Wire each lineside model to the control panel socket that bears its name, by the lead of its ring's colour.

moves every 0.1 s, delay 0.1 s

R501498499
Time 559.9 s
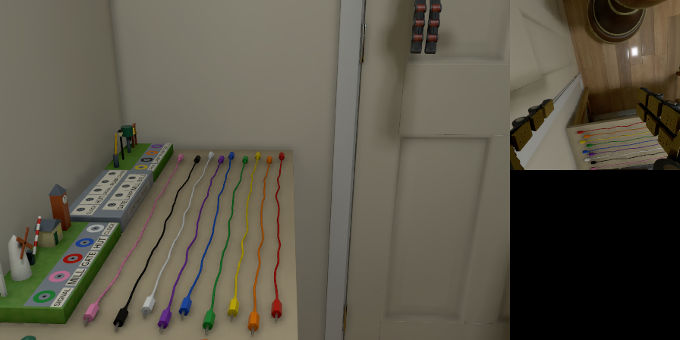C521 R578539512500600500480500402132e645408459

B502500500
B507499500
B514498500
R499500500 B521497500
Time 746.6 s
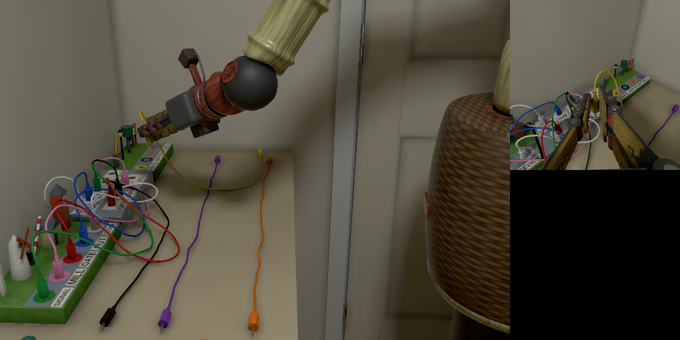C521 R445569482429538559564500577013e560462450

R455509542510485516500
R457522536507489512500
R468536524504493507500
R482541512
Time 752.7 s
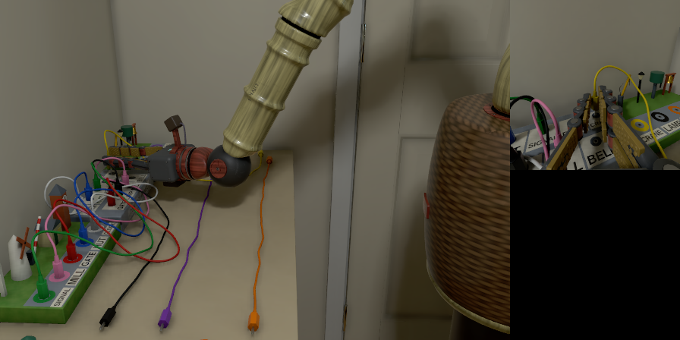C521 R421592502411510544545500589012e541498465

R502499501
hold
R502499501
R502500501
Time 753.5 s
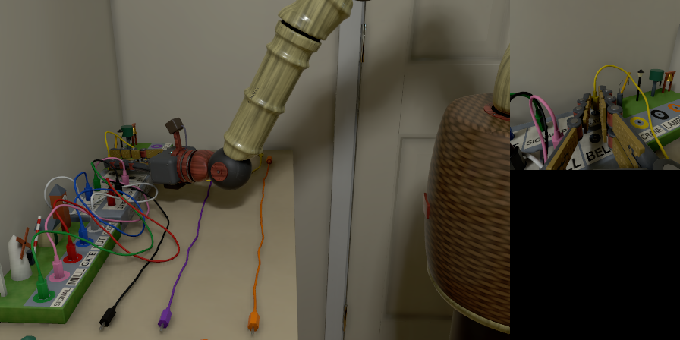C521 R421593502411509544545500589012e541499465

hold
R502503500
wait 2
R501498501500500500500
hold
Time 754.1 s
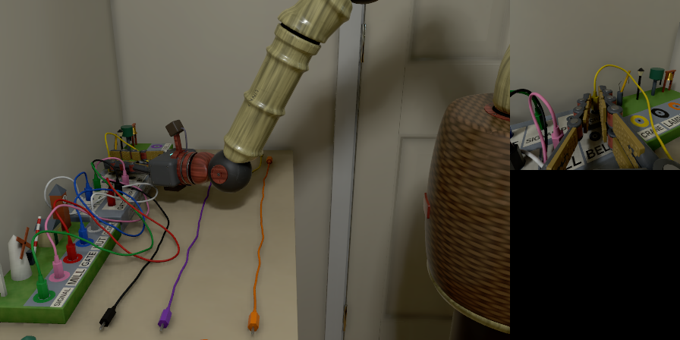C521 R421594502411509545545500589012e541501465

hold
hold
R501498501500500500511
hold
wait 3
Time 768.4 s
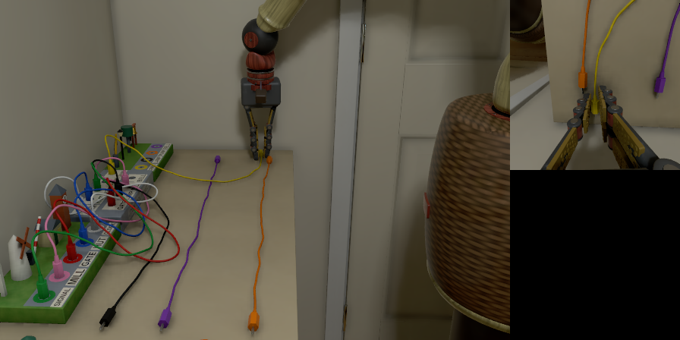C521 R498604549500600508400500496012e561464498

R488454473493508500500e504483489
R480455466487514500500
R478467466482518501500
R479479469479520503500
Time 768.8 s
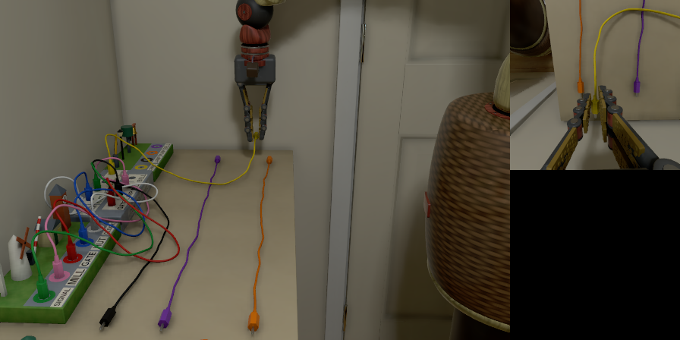C521 R494588540500600500400500507012e564457493

R482484473479521505500
R484485475479521507500
R484486475480521508500
R484487475481521509500
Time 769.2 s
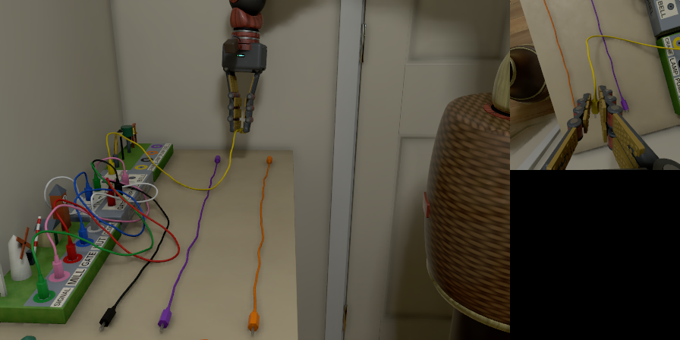C521 R486582528491596474406500534012e563456496

R482487475482522510500
R480487477482522512500
R478487480483521514500
R477488482484521515500
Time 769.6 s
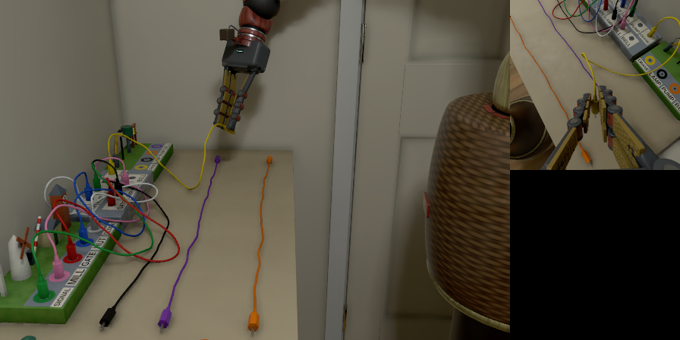C521 R478577519468584457420500560012e567455497

R474488486486522515500
R473489491487522516500
R472490497488521517500
R471492502489521519500e502518497
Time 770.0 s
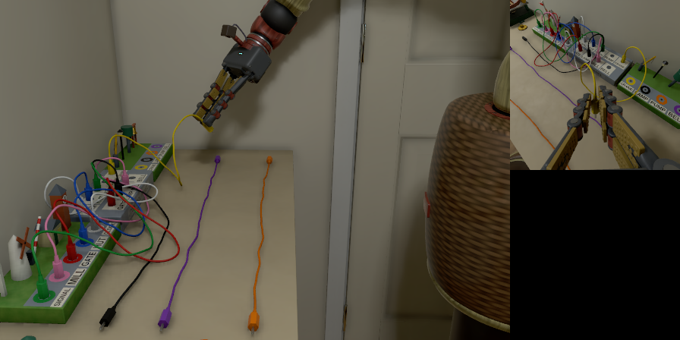C521 R468572513440566455441500580012e571458495

R470493506491522519500e497516498
R470496508492522520500e489517499
R469496509494522520500e483519499
R464503507495522520500e473527499
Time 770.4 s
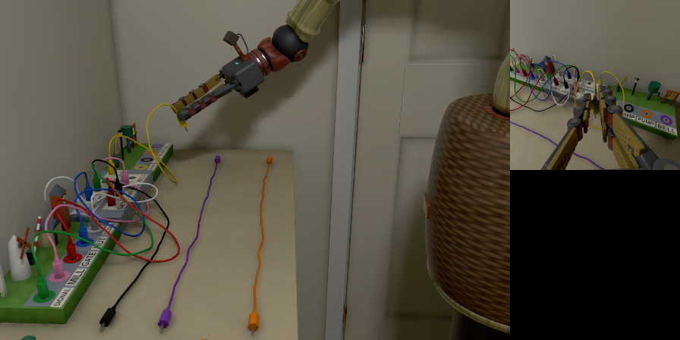C521 R456570515415542469466500594012e571463493

R457511505497522520500e461536497
R458524502498519517500
R468537501499513512500
R481539500500507507500
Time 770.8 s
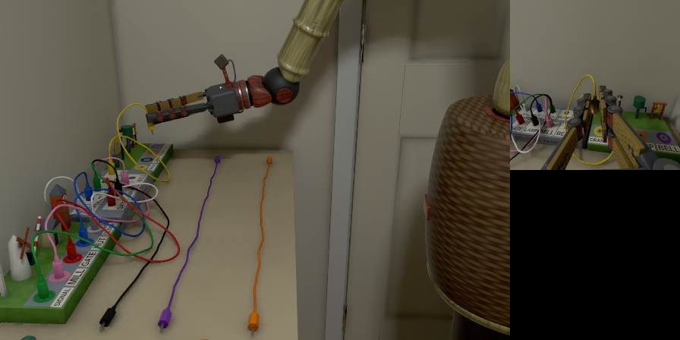C521 R439575517402517493493500600012e558476492

R491535499
R497522500
R500510500
hold
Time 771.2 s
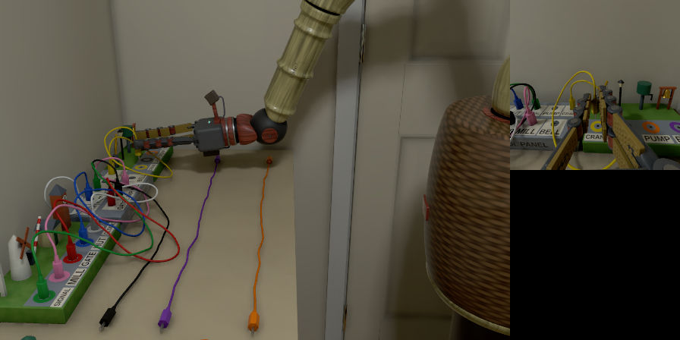C521 R433589517401510499499500600012e551492493

hold
hold
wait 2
R500498500
hold
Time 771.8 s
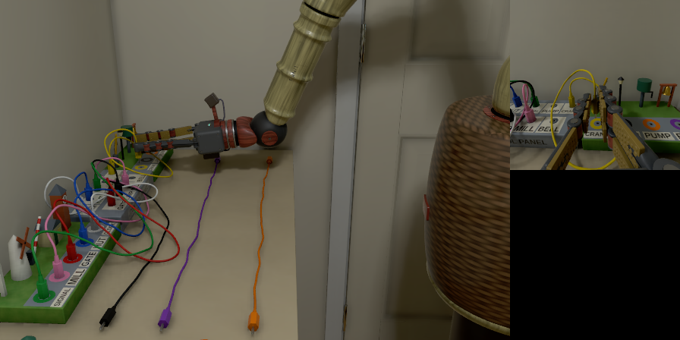C521 R433590517401511499499500600012e550492493

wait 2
R501499500
R503499501
R504499502
R504501502
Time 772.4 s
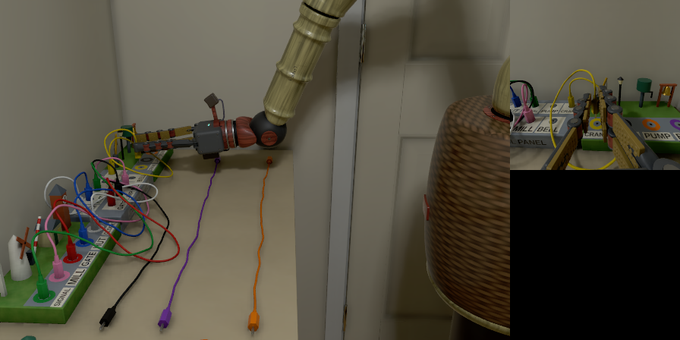C521 R433590518401511499499500600012e550493493

R502502501
R501503500
R501503499
R501503499
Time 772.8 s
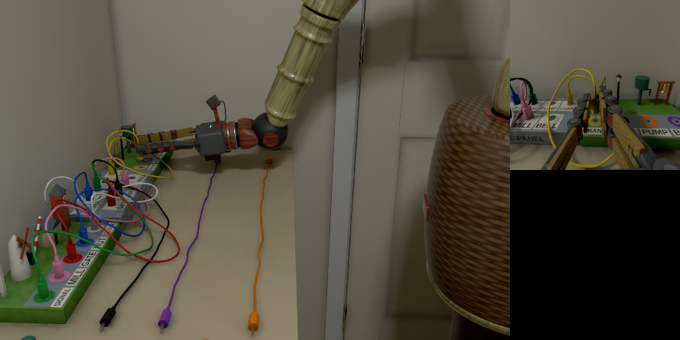C521 R434591518401511499499500600012e550494494

R501503499
R501503500
R502503500
R502504500
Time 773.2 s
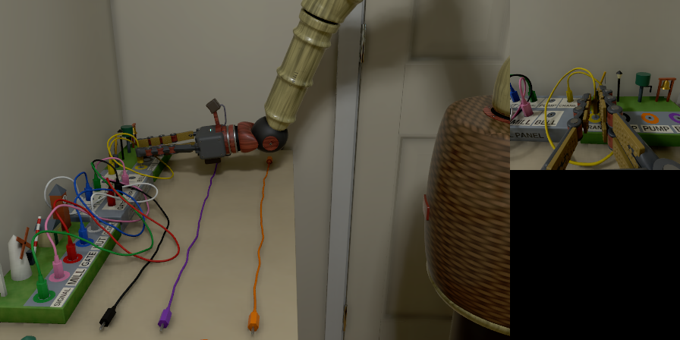C521 R434593518401510499499500600012e550495494

R502505499
R502505499
R503505499
R504507499
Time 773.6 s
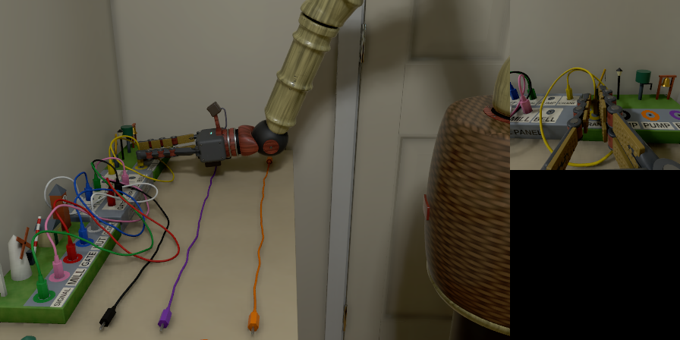C521 R434594518400510499499500600013e549497494

R504508498
R505509498
R505509498
R505509498
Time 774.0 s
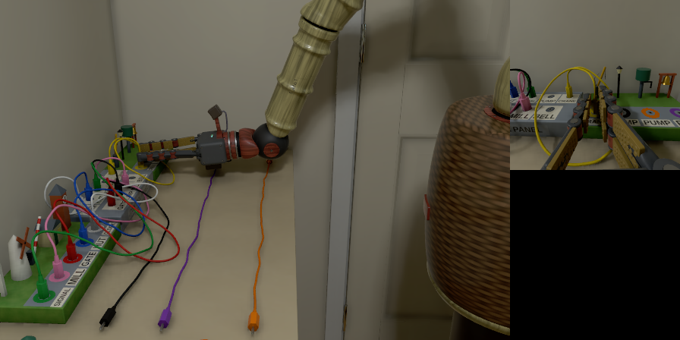C521 R434596518400509499499500600013e549499494

R506511498
R507513498
R507515497
R508517497
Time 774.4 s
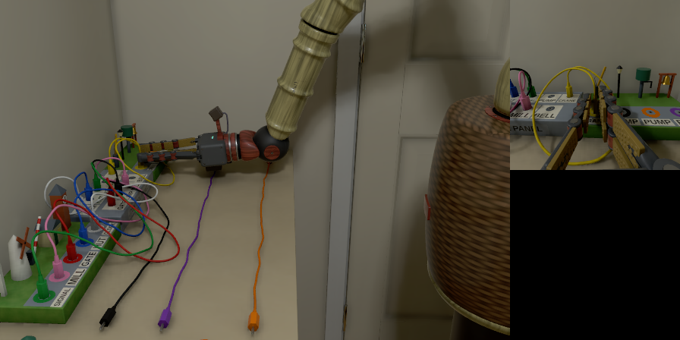C521 R435596518400507499499499600013e549500495

R508518497
R500499500500500500500
hold
hold
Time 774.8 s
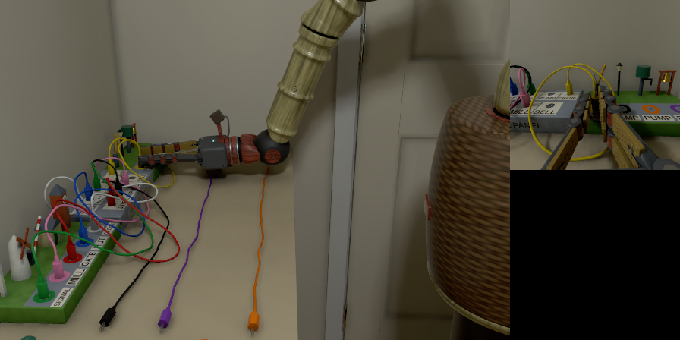C521 R435597518400506499499499600012e548502495

hold
hold
hold
R500495500500500501510
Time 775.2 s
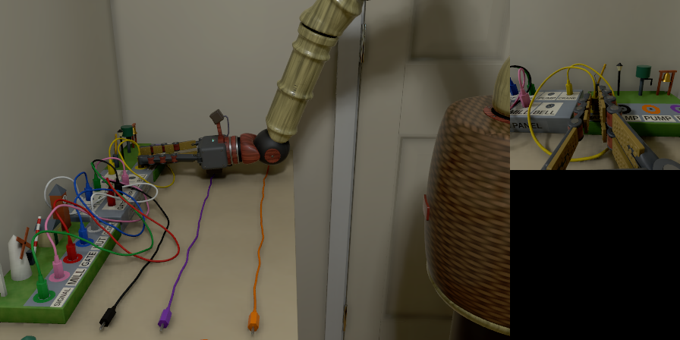C521 R435597518400507499499499600011e549501495

hold
hold
hold
hold
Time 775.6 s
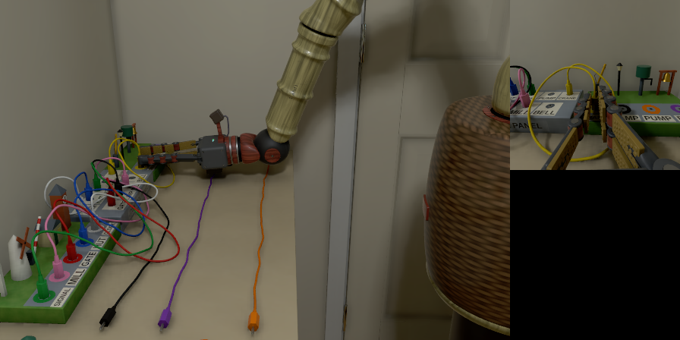C521 R435597518400507499499500600011e549501495

R501498500500500500500
hold
R510497500
R523492499
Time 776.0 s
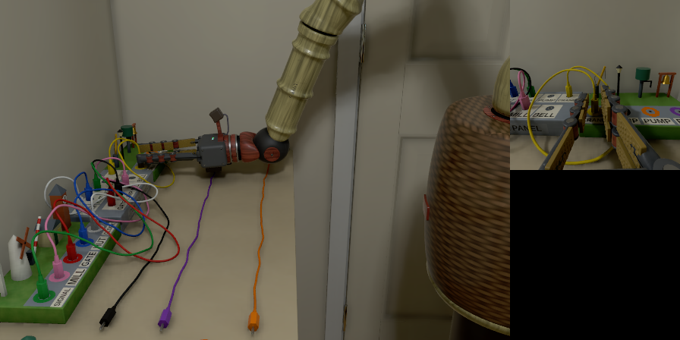C521 R434596518400506499499500600021e549500495

R534477499500498498500
R537460499500495495500
R536452498501490490500
R537461494502484484500
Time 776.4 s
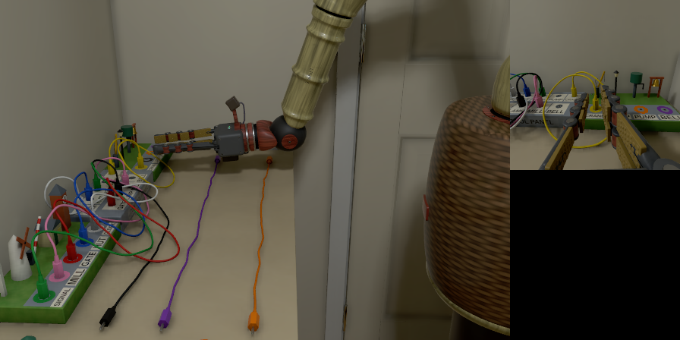C521 R446588518401510497497500600021e556488495

R535474492503481481500
R532484492504480479500
R529490492506479479500
R528492493508479480500
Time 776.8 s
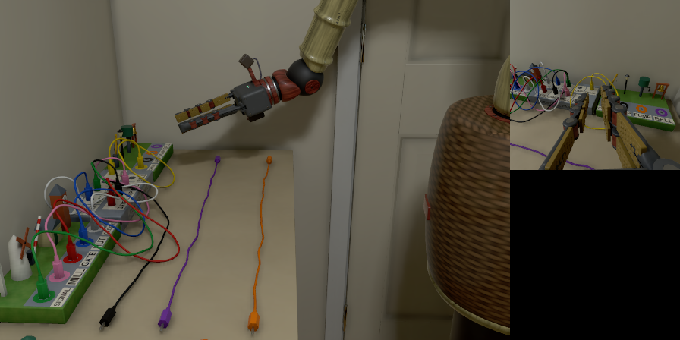C521 R460577516409533476474499597021e567465498

R529494495509479480500
R529495498510479480500
R529496503512479481500
R528497507513479482500
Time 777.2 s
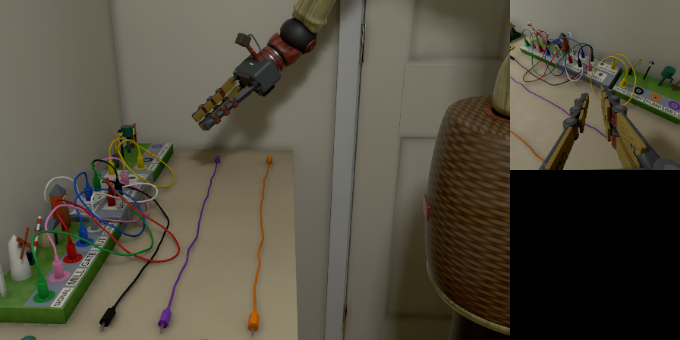C521 R471574514431559458448499585021e569452499

R527498510514480483500
R525499513515480484500
R524500515516480485500
R522500517517479486500
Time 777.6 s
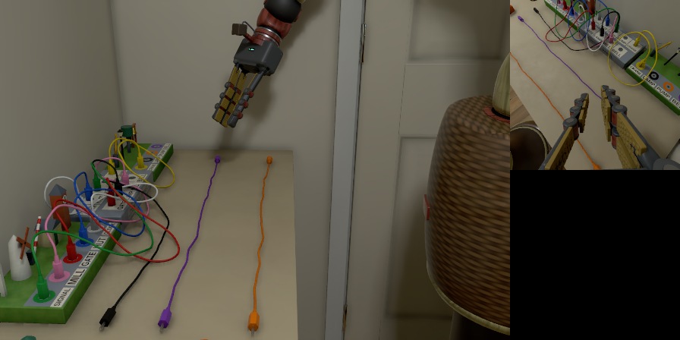C521 R482574518459580457426499568021e567445500

R521500518518479488500
R521501519519480489500
R521503518520480490500
R520504519521480492500
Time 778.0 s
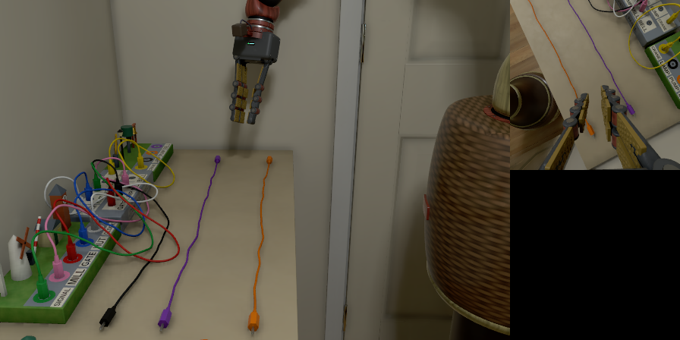C521 R490575525485594470410499544021e565441498

R522511519521479493500
R525518522522480495500
R522529518519483497500
R515540512513488498500
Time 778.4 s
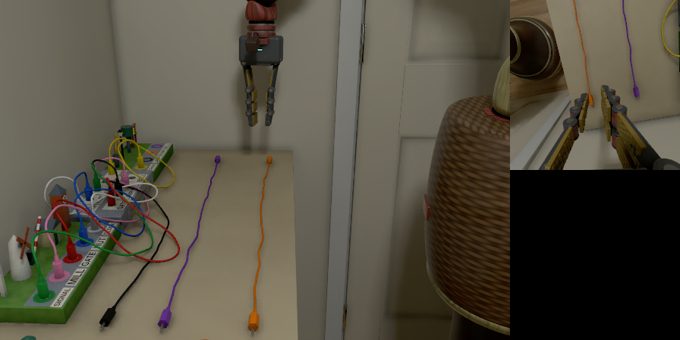C521 R499580533499600496402499518021e564440493

R508544505507493499500
R503537502
R501522500502499500500
R501508499
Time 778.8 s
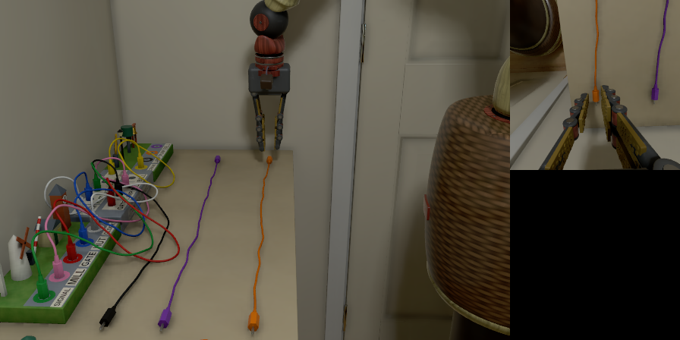C521 R503596537500600508400500506021e560447495

hold
hold
hold
hold
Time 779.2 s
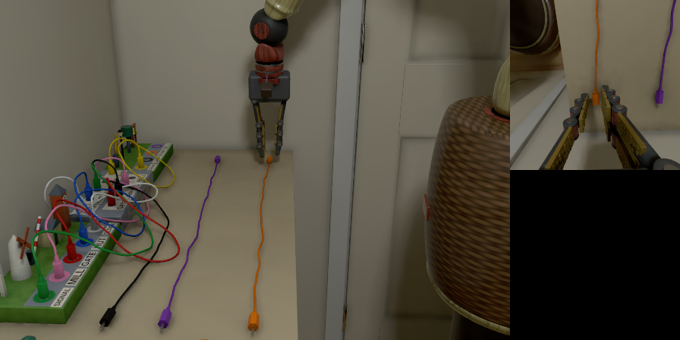C521 R503599537500600509400500506021e559448495

R499503499500501500500
R499506498500502500500
R499509498500502500500
R500509499
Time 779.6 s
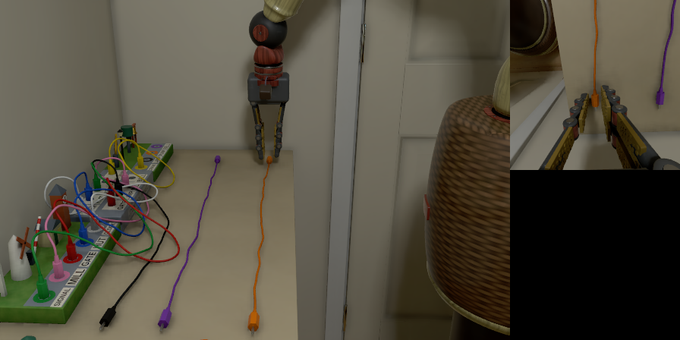C521 R503600537501600509400500508021e558450495

R501509499
R501506499
R500503500
hold
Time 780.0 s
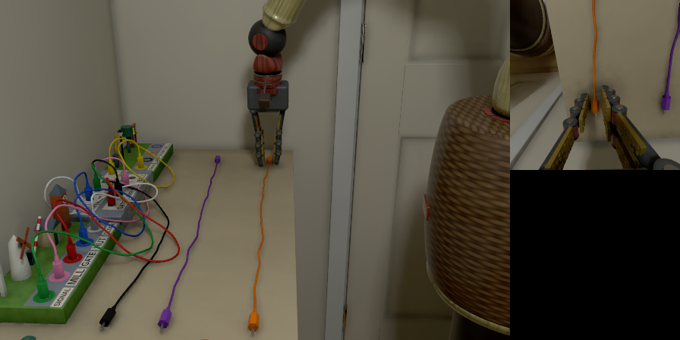C521 R503604536501600509400500508021e556452496

R501499499
hold
hold
R501499499500500500479
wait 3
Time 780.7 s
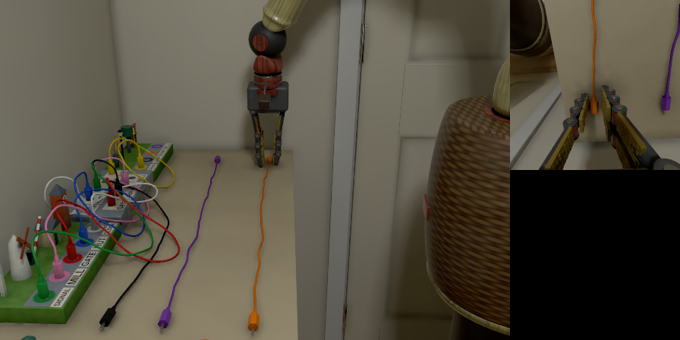C521 R503605537500600509400500508021e556453496

hold
hold
hold
hold
